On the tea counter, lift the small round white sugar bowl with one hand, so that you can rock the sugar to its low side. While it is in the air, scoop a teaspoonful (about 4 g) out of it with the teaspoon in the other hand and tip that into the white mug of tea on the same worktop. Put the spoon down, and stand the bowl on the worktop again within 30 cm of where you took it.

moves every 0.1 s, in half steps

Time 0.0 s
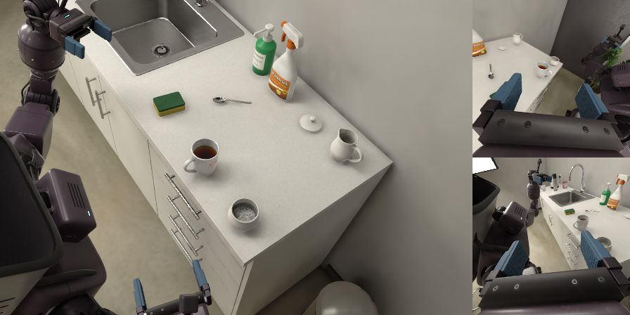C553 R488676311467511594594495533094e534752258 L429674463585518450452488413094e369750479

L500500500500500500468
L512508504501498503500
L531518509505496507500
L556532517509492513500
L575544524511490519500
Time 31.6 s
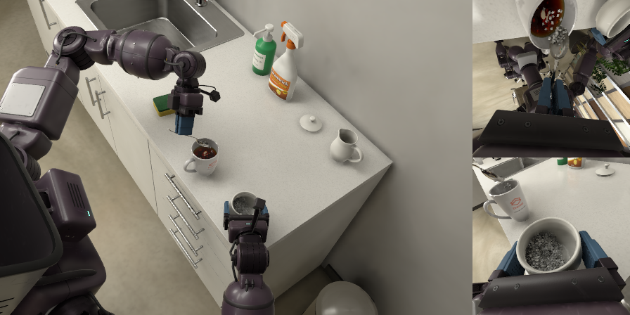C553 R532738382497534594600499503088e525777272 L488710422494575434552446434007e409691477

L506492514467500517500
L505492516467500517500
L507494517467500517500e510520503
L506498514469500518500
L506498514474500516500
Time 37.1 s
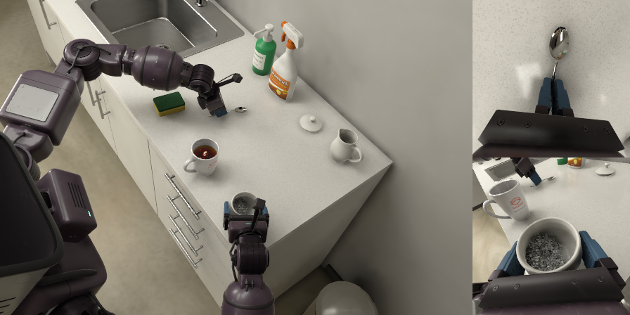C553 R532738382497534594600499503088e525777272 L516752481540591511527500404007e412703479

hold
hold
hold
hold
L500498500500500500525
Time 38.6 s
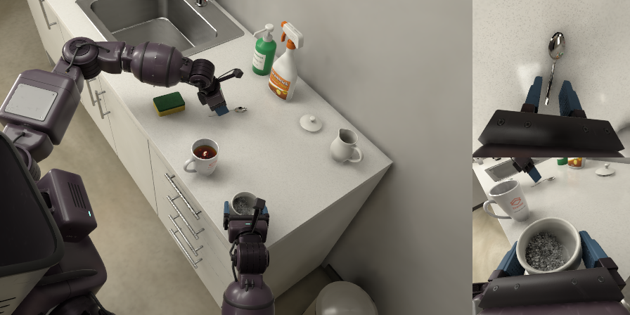C553 R532738382497534594600499503088e525777272 L516746481540591511527500404032e412701479

L500460500
hold
hold
hold
R498512499 L498480499500500500540
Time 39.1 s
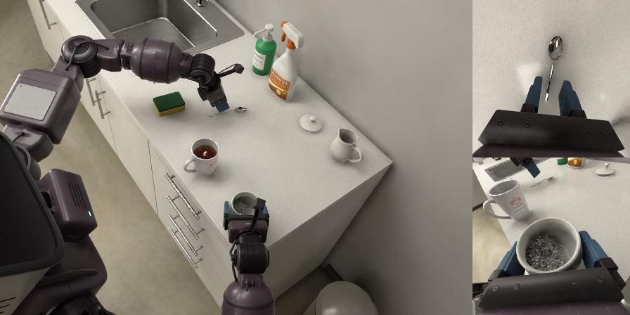C553 R532738382497534594600499503088e525777272 L516741481539591511527500404032e412700479

R498528499 L498458499500500500540
R500536500 L495436497500500500540
R500534500 L488424492500500500540
R500524500 L475424483500500500540e479464497
R501518498 L466434474500500500540
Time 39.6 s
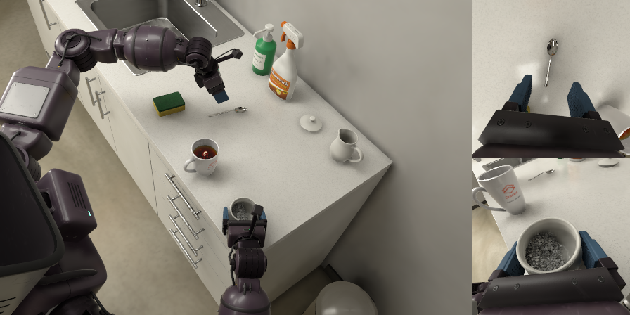C553 R532746382497534594600499503088e521781269 L513726479540591511527500404063e409694478

R501508498 L465452476500500500531
L475472483
L488488492
hold
hold
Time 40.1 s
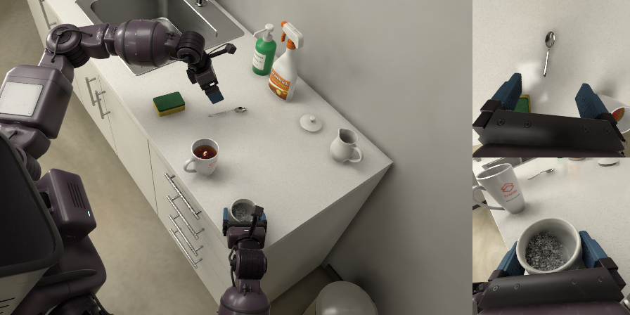C553 R532746382497534594600500503088e521782269 L508719476540591511527500404094e405690478

L500500500
R500500500500500500500
hold
hold
hold
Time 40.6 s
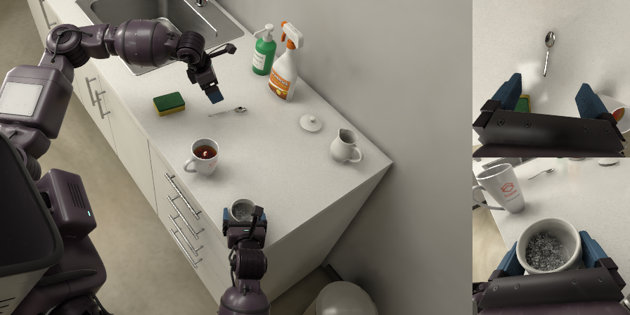C553 R532746382497534594600500503088e521782269 L508719476539591511527500404094e405691478

hold
hold
hold
hold
R500500500500500500510
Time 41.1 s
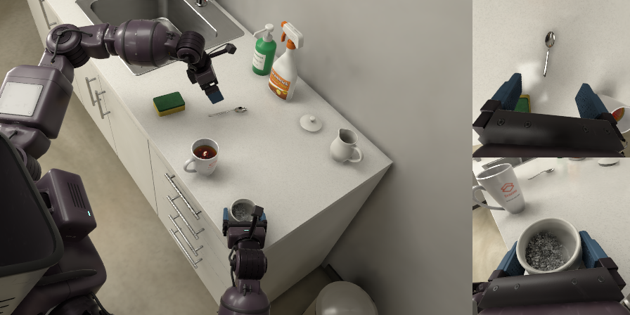C553 R532746382497534594600500503088e521782269 L508719476540591511527500404094e405690478

hold
hold
hold
hold
hold
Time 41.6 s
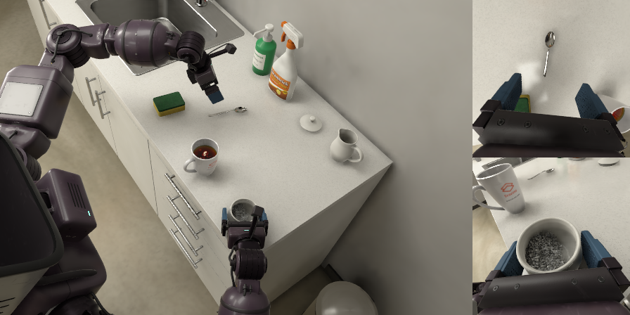C553 R532746382497534594600500503094e521782269 L508719476540591511527500404094e405691478

hold
R501498489
R499494475
R501486458
R501476447
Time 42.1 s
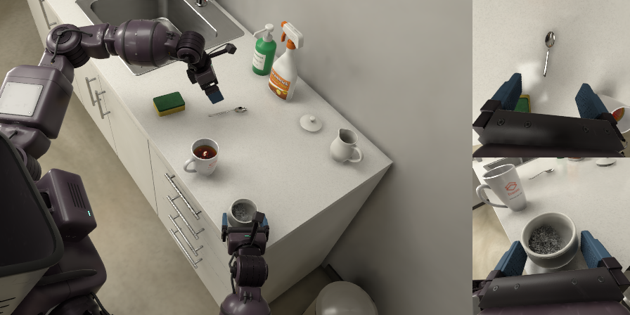C553 R533744376497534594600500503094e520781265 L508719476540591511527500404094e405691478

R501460443
R502442441
R502430441
R501428443
R501440453
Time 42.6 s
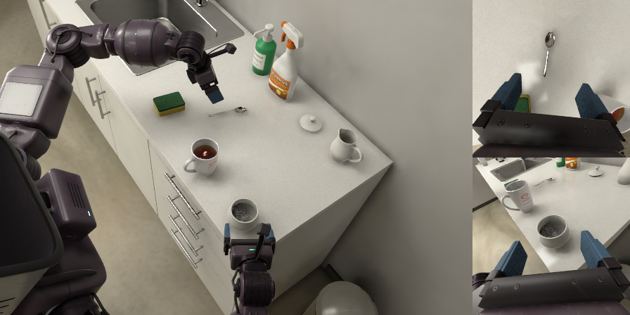C553 R533730362497534594600500503094e522772254 L508719476540591511527500404094e405690478

R501458467
R502476483
R501490494 L500500500
hold
R500500500
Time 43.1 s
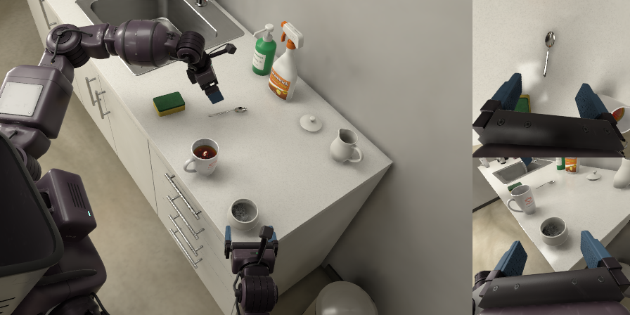C553 R533724357497534594600500503094e523769252 L508719476539591511527500404094e405691478

hold
hold
hold
hold
hold
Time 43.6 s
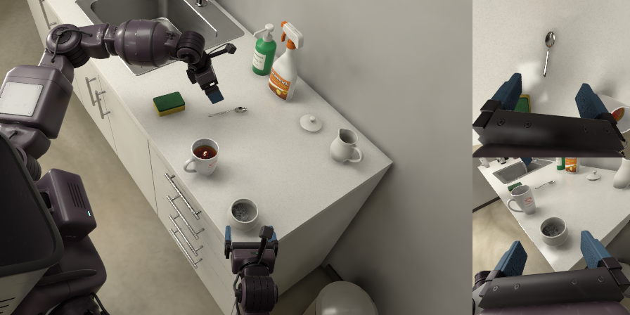C553 R533724357497534594600500503094e523769252 L508719476540591511527500404094e405690478

hold
hold
hold
hold
hold
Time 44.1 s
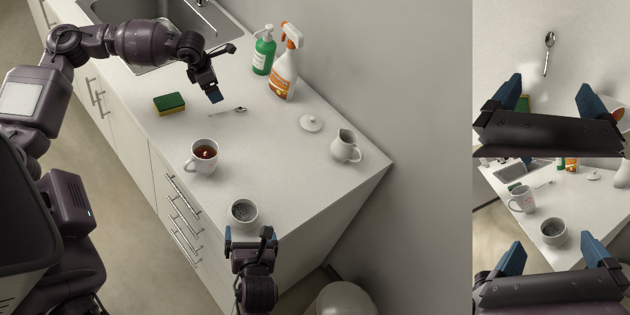C553 R533724357497534594600500503094e523769252 L508719476540591511527500404094e405690478

hold
hold
hold
hold
hold
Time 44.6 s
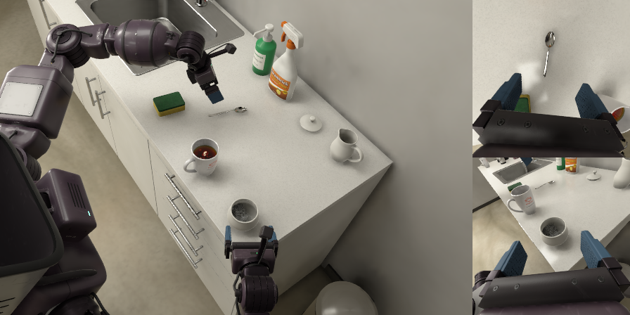C553 R533724357497534594600500503094e523769252 L508719476540591511527500404094e405690478

done
